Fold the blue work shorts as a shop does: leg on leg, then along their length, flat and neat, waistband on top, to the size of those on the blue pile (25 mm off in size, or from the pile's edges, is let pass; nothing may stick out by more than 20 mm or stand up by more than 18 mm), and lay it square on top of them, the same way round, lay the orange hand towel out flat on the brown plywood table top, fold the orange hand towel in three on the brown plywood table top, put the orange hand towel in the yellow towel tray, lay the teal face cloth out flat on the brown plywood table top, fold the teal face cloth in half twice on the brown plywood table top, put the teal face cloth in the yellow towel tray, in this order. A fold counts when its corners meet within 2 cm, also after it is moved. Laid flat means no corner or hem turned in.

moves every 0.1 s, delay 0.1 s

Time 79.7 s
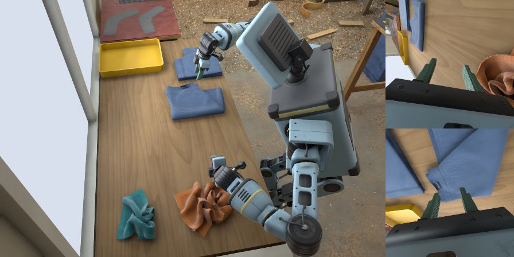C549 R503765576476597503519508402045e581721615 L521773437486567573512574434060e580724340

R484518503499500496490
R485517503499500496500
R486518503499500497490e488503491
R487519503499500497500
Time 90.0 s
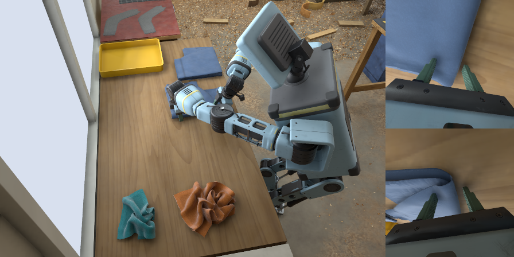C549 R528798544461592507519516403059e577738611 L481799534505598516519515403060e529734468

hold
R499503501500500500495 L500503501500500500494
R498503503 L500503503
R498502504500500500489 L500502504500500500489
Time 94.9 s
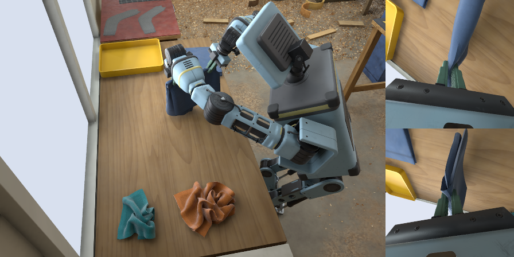C549 R516739555453588504551531420009e582711615 L476740531491595530551530420009e522703452

R491484494500488500500 L503484483500489500500
R491484494500489501500 L503484482500488500500
R491485494500489501500 L503484482500488499500
R491486494500488500500 L503485482500489499500
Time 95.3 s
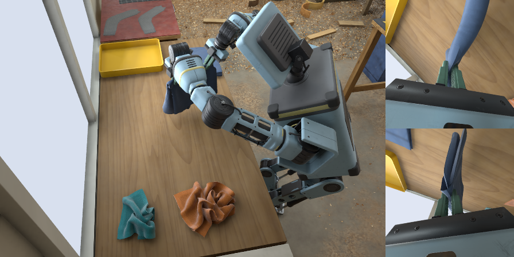C549 R512732553453588496564531430009e581709614 L477733523486595528565531430009e520698442

R491486493500489500500 L503486482500489500500
R491487492500489500500 L504487481500489500500
R491488491500488500500e493495494 L504487480500489500500
R491489490500488500500e494493494 L505488480500489500500
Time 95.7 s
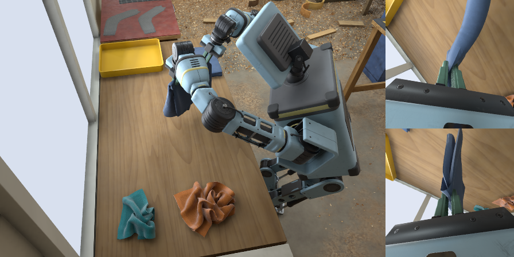C549 R508726550455589488575531442009e578708612 L479727515481595525575530442009e520694434

R490489490500489501500e492495493 L506489480500488500500e503488482
R490490490500489501500 L506491479500488499500e503489482
R490491489500488500500 L506490479500489500500e504489481
R490494489500488500500 L507493478500489500500
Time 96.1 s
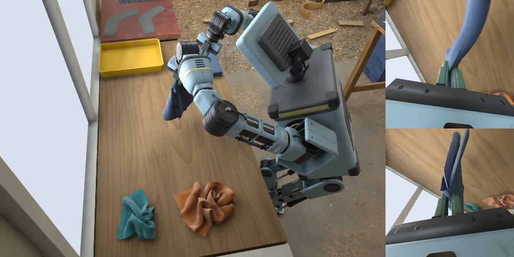C549 R504722545457588480584531456009e574706609 L481723506477595522585530456009e521689426

R490495488500489500500 L508494478500488500500
R490495488499489500500 L508494478500488499500
R490496488500489500500 L508496478500489499500
R492498490500491500500 L507498482500491500500
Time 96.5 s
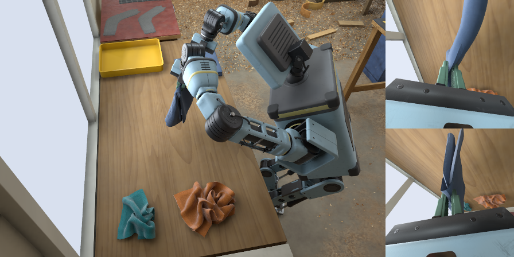C549 R500720540462588473591530471009e570706605 L485720496474595517591530472009e523686417

R494499492500494501500 L506499487500494500500
R497500497500496501500 L504499493499497500500
hold
L500499500500500500500
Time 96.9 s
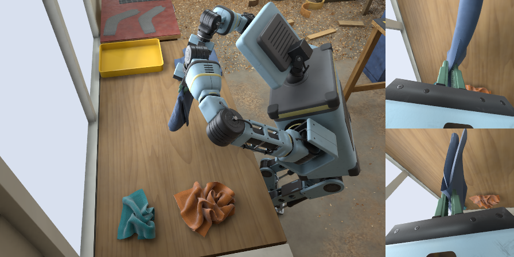C549 R497719537464588470593531479008e567706602 L487720491472595514593530479009e524685412

hold
L500500500
hold
hold
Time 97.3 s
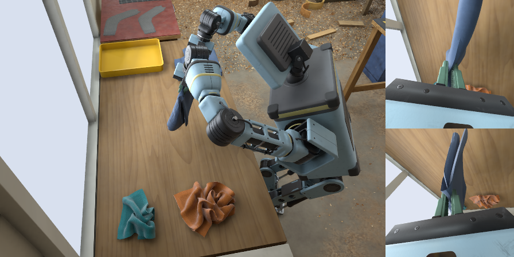C549 R497719537464588470593531479008e567706602 L487720491472595515593530479009e524685412

hold
hold
hold
hold
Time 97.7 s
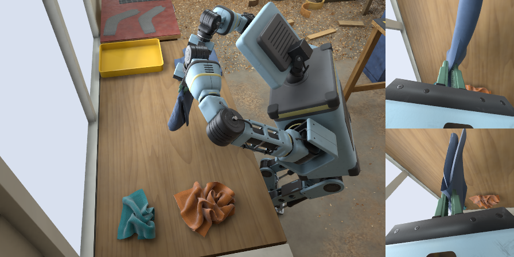C549 R497720537464588470593531479008e567706602 L487720491472595515593530478009e524685412

hold
hold
hold
hold
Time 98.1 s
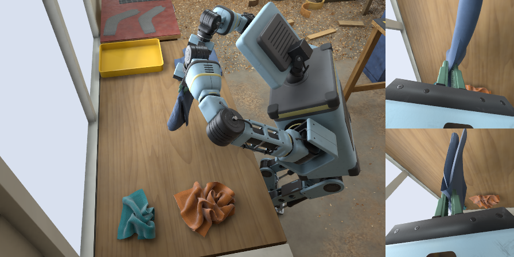C549 R497719537464588470593531479008e567706602 L487720491472595515593530478009e524685412

hold
hold
hold
hold
hold
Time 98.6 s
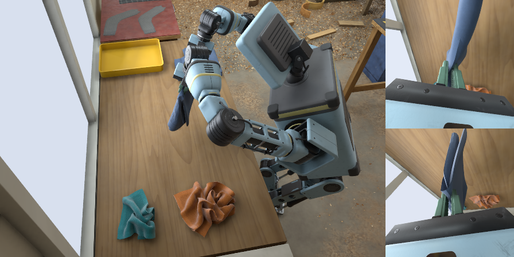C549 R497719537464588470593531479008e567706602 L487720491472595515593530478009e524685412

hold
hold
hold
hold
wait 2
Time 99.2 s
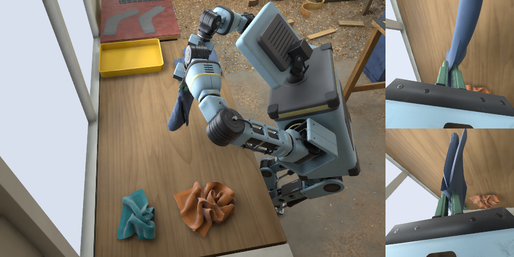C549 R497719537464588470593531479008e567706602 L487720491472595515593530478009e524685412

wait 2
B500498501
B500496501
B500494502
B500492502
B500490503
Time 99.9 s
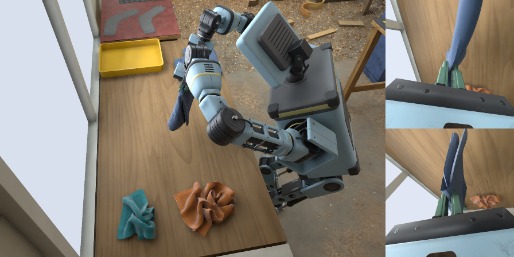C549 R498720538464588470593531479008e566706603 L487720492472595515593530479009e525685413

B500488503
B499487504
B499485505
B500484505
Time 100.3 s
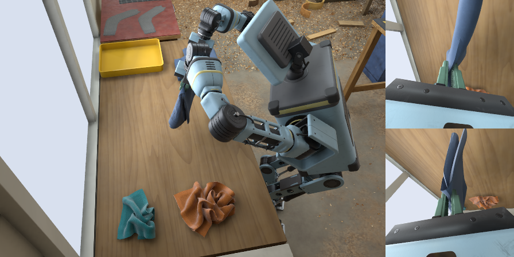C549 R498720542464588470593531480008e566706607 L488720496472595514593530480008e527685417

B500482506
R500500500 B500480506
B499478507
B499477507
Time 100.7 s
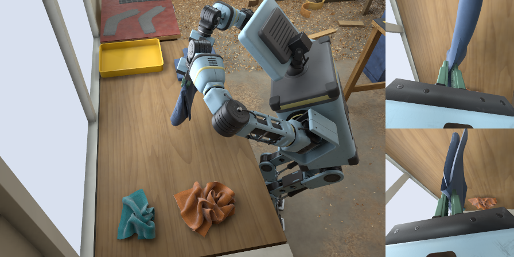C549 R499720547465588469593531482008e566706614 L489720501472595514593530481008e529685423

B500475507
B500474508
B500473508
B499471509
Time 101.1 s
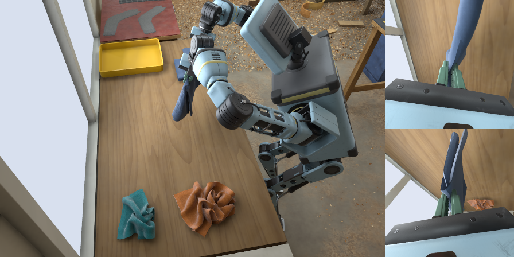C549 R500719555465588468594531484008e565706623 L492720508472595513594530483008e533685431

B499469509
B499469510
B500467510
B500466510
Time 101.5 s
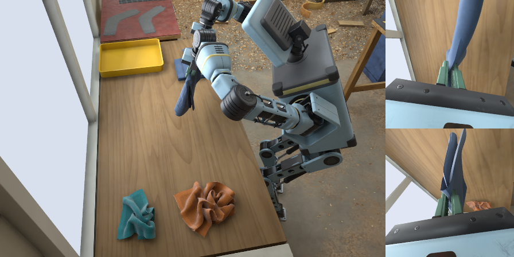C549 R501719564466588467594531487008e565706634 L494720517471595512594530486008e538685441

B500465510
B499465511
B499464511
B499462512
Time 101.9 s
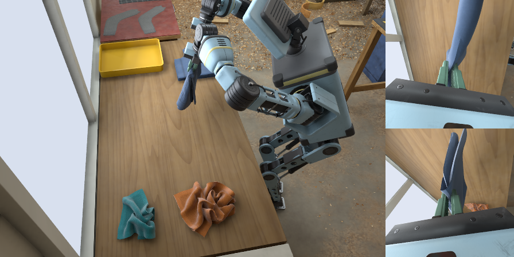C549 R502720575467588466594531490008e563706647 L496720528471595511595530489008e542685453

B500462512
B500461512
B500461512
B499460512
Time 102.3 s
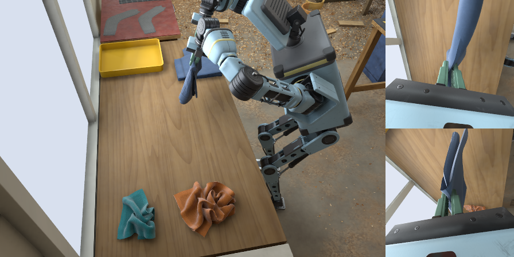C549 R502719586468588465595531493008e561706660 L498720539470595510595530492008e547685466

B499460512
B499460512
B500460512
B500460512
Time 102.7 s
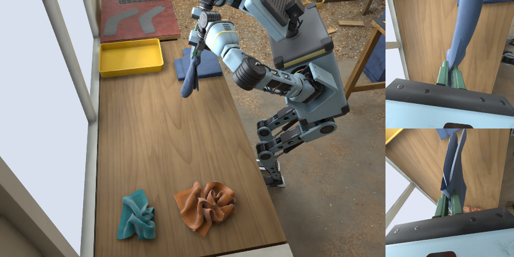C549 R502719599470588464595531496008e558706675 L500720552470595509595530496008e552685480

B499459513
B499459513
B499459512
B500460512
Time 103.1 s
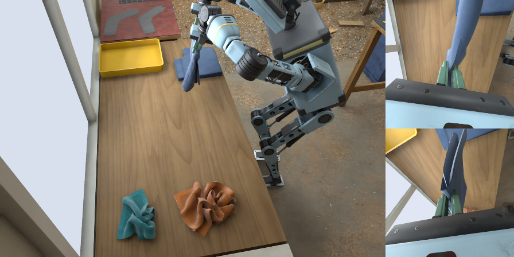C549 R502719611471588463595531500008e555706689 L501720564470595508595530500008e556685495

B500460512
B500460512
B499461512
B499462512
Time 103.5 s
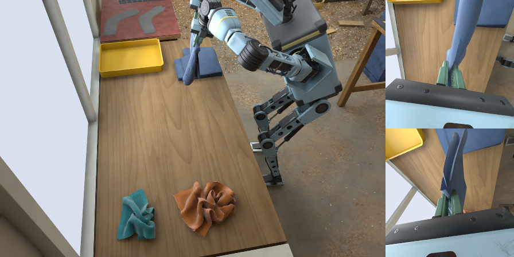C549 R500720624473588462595531504008e551706704 L502720576469595507595530503008e559685509

B499462512
B500463511
B500463511
B499464511
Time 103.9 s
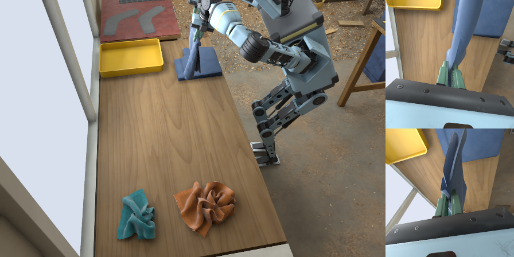C549 R499719635474588461595531507008e546706717 L503720588469595506595530507008e562685523

B499465511
B500467510
B500468509
B499469509
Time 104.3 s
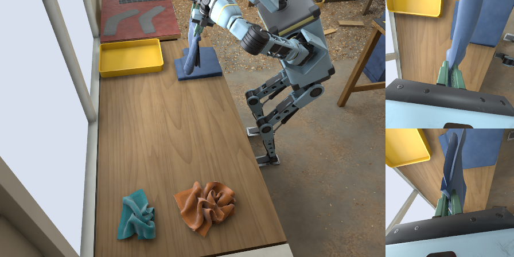C549 R498719646475588460594531510008e542706729 L503720599469595505595530510008e564685536

B499470509
B500471509
B500473509
B500474508
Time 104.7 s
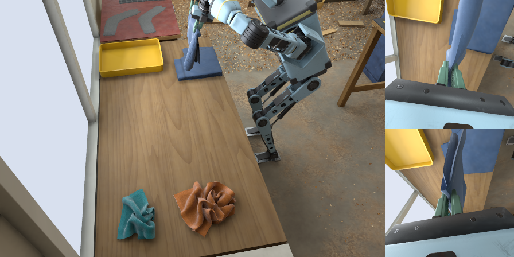C549 R496719655476588459594531513008e538706740 L502720609469595504594530512008e565685547

B499476507
B499477507
B499478507
B500480506
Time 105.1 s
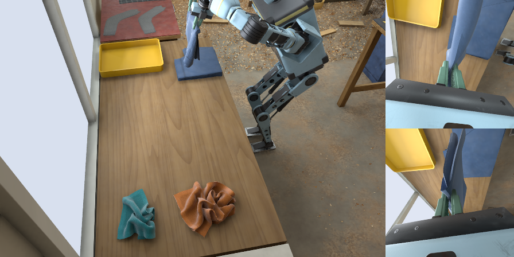C549 R495719663477588459594531515008e535706748 L502720616469595503594530514008e566685556

B500482505
B500484505
B500486505
B500488504
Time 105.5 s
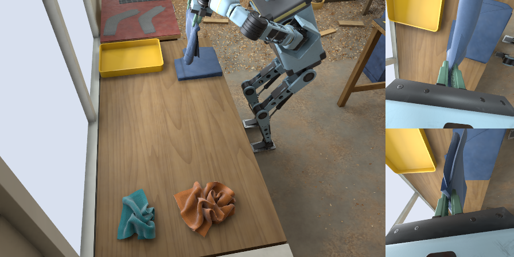C549 R493720668478588458594531516008e532706754 L501720622469595503594530516008e566685563

B500489503
B499491503
B499493502
B500494501
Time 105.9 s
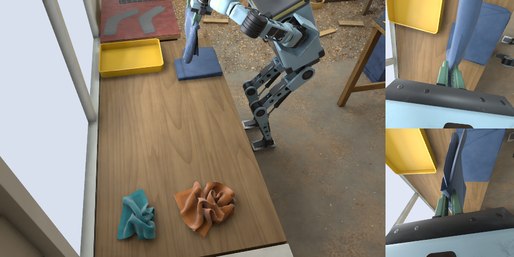C549 R492720671479588458593531517008e530706758 L501720625469595502594530517008e567685567

hold
B500498501
hold
hold
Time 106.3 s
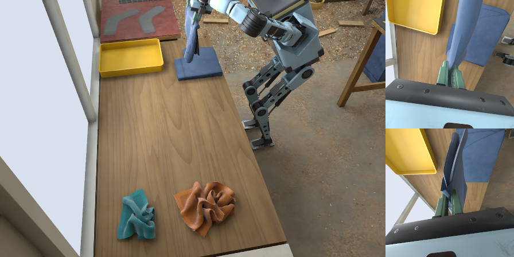C549 R492720673479588458593531518008e530706759 L501720626469595502594530517008e567685568

hold
hold
hold
hold
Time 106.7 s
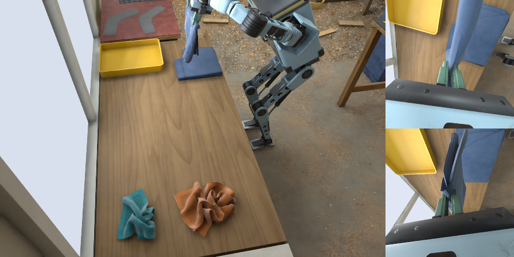C549 R492719673479588458593531518008e530706759 L501720626469595502594530517008e567685568

hold
hold
hold
hold
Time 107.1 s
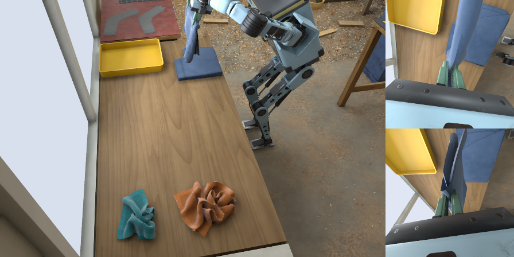C549 R492719673479588458593531518008e530706759 L501720626469595502594530517008e567685568

hold
hold
hold
hold
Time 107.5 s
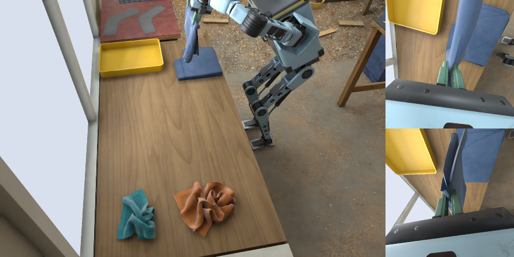C549 R492719673479588458593531518008e530706759 L501720626469595502594530517008e567685568

hold
hold
R495500497 L495500497
R488500494 L488500494
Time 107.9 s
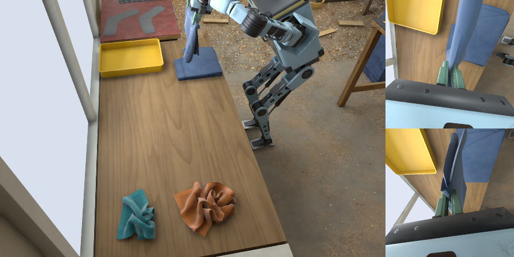C549 R492719672479588458593531518008e530706759 L501720626469595502594530517008e567685568

R481501491500500499500 L481500491500500499500
R477501490 L476501490
R476501490500501499500 L475501490501500499500
R476500490500501499500 L475501490
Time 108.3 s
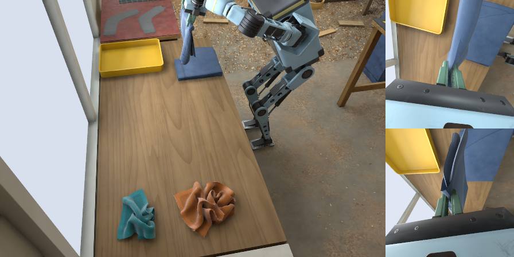C549 R484720669480589458594530518008e528706753 L492720622470595503594529517008e564687571

R477501491 L476501492501501500500
R478502493500500499500 L477502493
R477503494 L477503494500500500500
R477504495500501500500 L477505494
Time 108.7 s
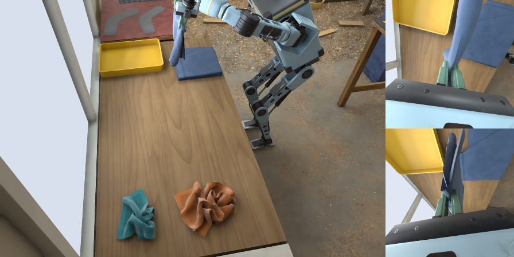C549 R474721665482589458595527517008e526705745 L481721619471596504595528517008e560689576

R475509495 L476509495
R476514496 L476514496
R481518497 L481518497
R488520498500500501500 L488519498500500501500
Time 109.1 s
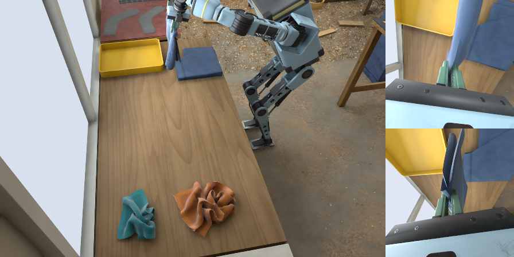C549 R463725663481589458595527516008e524706736 L471726617472596504595527517008e556693584

R498521499500500503500 L497520500499500503500
R506521501499500504500 L506522501499500504500
R512523502499500504500 L512523501500500505500
R514523502499500505500 L514523502500500505500
